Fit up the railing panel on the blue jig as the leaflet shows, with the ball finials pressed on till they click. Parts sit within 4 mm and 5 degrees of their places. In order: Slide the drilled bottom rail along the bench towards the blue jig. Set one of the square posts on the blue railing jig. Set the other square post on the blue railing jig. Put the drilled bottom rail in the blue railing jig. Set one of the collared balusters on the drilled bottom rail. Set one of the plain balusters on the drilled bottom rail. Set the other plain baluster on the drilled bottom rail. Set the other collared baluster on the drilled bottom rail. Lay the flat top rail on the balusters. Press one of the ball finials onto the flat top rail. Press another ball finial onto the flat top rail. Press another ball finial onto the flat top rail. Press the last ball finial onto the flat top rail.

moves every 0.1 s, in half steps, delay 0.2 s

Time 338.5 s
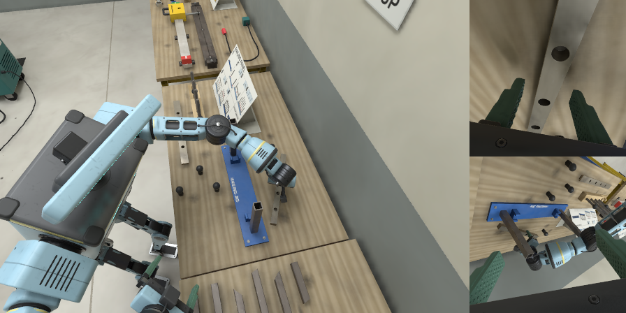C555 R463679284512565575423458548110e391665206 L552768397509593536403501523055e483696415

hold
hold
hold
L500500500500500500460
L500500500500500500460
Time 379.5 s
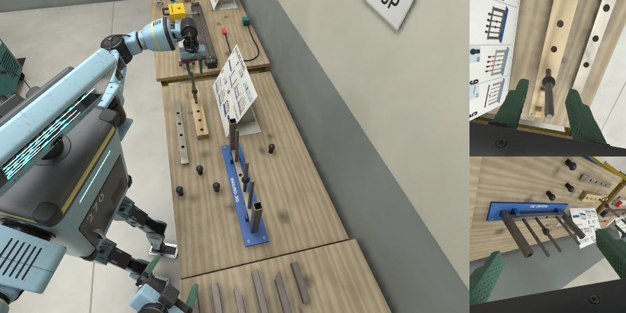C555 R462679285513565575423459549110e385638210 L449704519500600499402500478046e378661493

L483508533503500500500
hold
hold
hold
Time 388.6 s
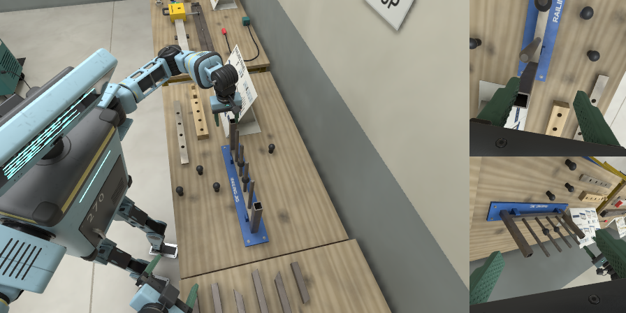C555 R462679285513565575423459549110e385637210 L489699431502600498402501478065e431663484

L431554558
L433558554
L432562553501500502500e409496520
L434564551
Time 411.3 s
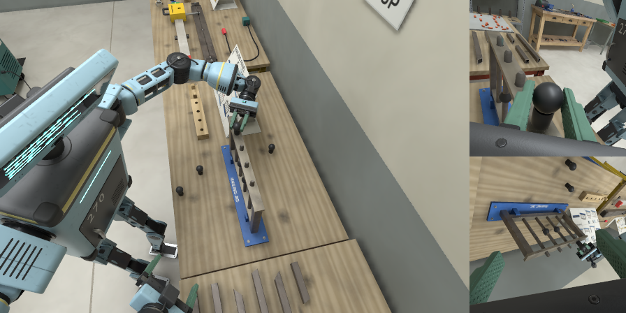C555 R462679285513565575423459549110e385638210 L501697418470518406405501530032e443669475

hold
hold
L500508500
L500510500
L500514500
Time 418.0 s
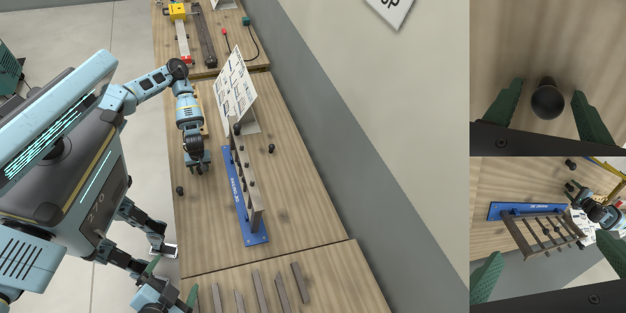C555 R462679285513565575423459549110e385638210 L459768414501600499402500479038e437678479

hold
hold
L500498500
L502482499
L504458499
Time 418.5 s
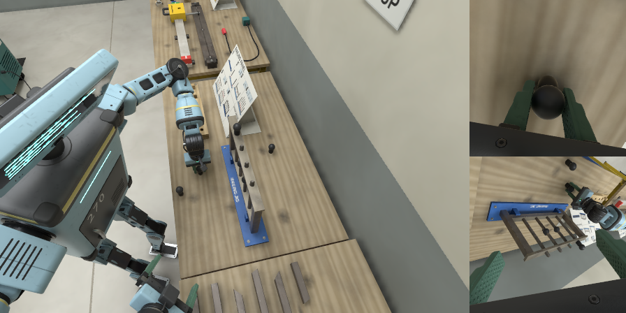C555 R462679285513565575423459549110e385638210 L459768414500600499402500479032e437678479

L514434502
L527418502
L531410501
L534408501e498466504
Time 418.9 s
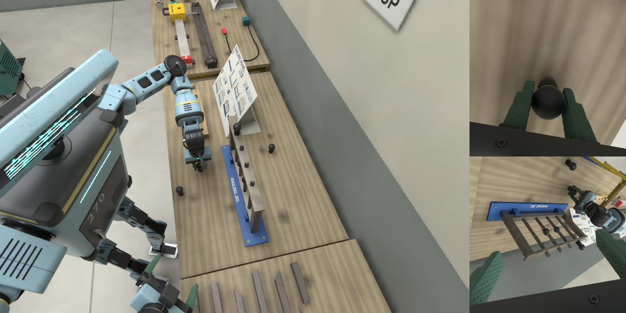C555 R462679285513565575423459549110e385638210 L462757415501600499402501478032e434673481

L534406499
L533404497
L532404495
L534404491
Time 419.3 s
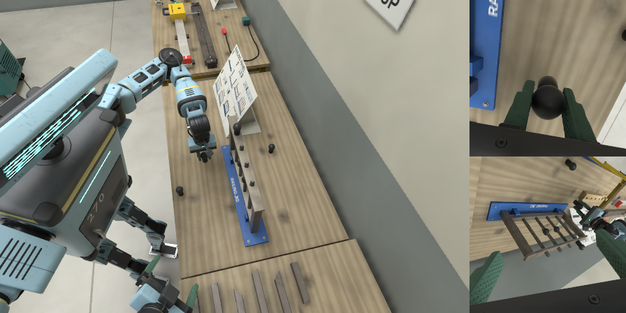C555 R462679285513565575423459549110e385637210 L470734414501600499402500478032e434666482

L537406486
L542410480
L553418477e544468466
L563428474
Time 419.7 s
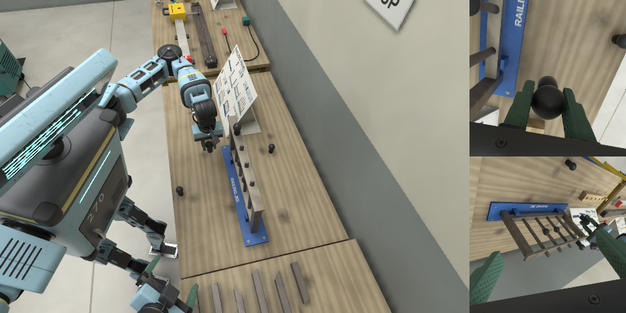C555 R462679285513565575423459549110e385637210 L477716412501600499402500478032e439661478

L572436472500500497500
L576444471
L579452474
L576460477
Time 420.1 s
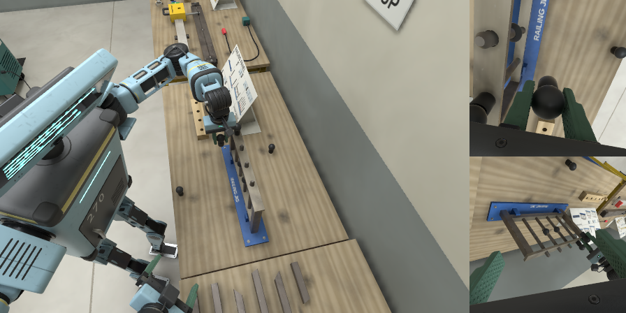C555 R462679285513565575423459549110e385637210 L491700407501600499402501478032e450655469

L561474483
L541484491
L520492497
L506498498
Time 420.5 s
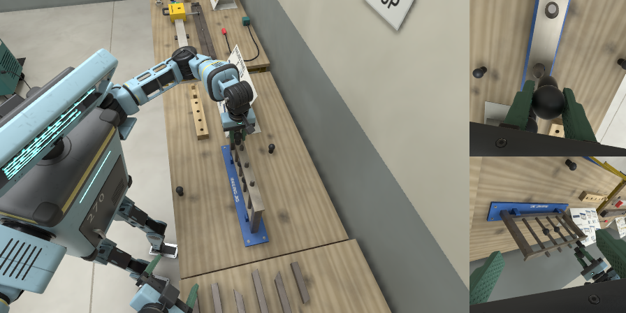C555 R463679285513565575423459549110e385637210 L505693402501600499402500478032e457653460

hold
hold
L498514501498500501500
L498526501
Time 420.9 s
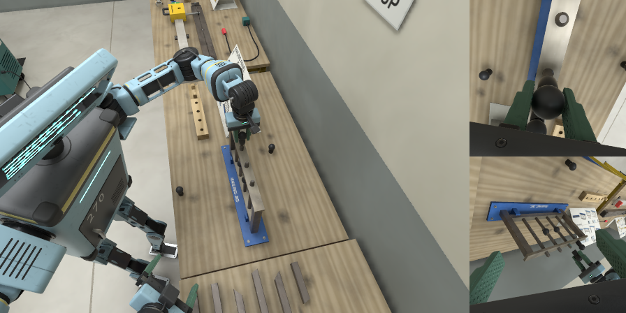C555 R462679285513565575423459549110e385637210 L507692402501600499402501478032e458653459

L498528501498500501500e498504504
L500524500
L500520500
L500522500
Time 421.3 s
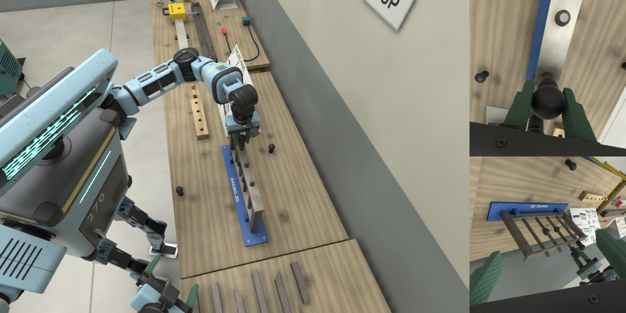C555 R462679285513565575423459549110e385638210 L507698402501600498402500478032e457654460

L500522500
L500520500
L500512500
hold
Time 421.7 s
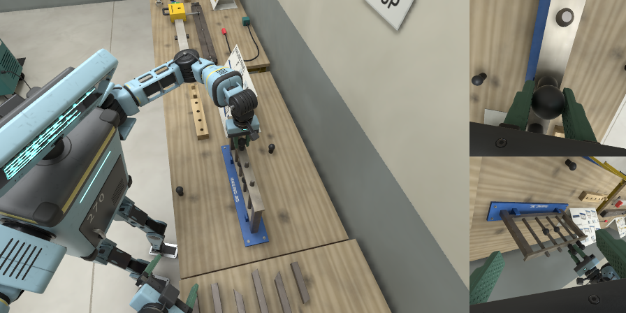C555 R462679285513565575423459549110e385638210 L507702402501600498402500478032e457656461

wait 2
L500510500
L500516500
L500522500
L498526501
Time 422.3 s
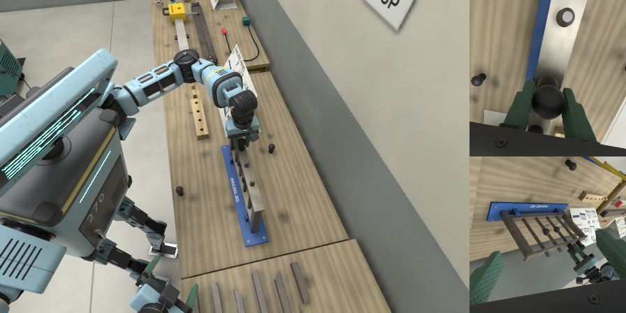C555 R462679285513565575423459549110e385637210 L507702402501600498402501478032e457656461

L498526501
hold
L500518503
L500512503
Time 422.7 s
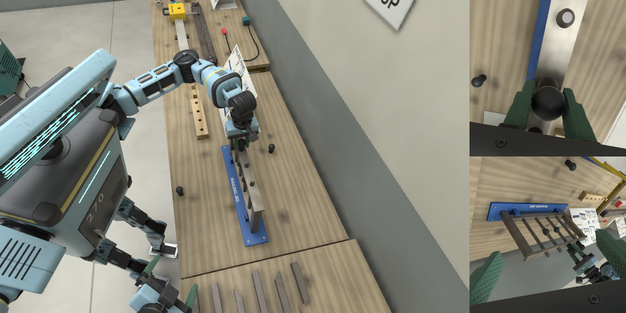C555 R462679285513565575423459549110e386638210 L507703402502600498402501478032e457657461

L498506501
L498500501
hold
hold
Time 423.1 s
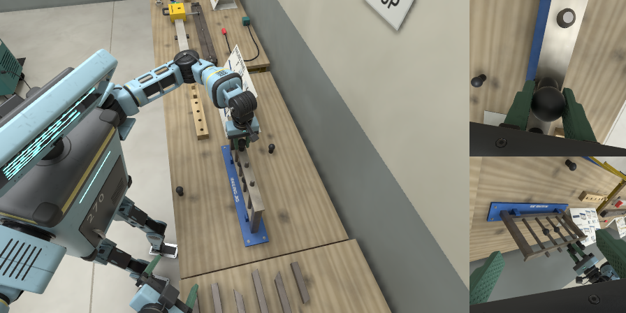C555 R463679285513565575423459549110e385638210 L507703402501600498402501478032e457657461

hold
hold
L500500500500500503528
hold
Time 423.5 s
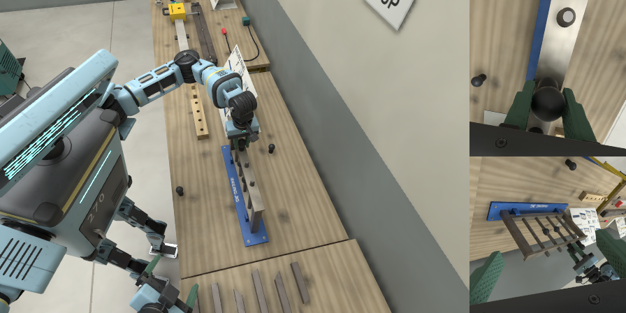C555 R462679285513565575423459549110e385638210 L507703402501600498402501478032e457657461

hold
hold
L500496500
L500478500
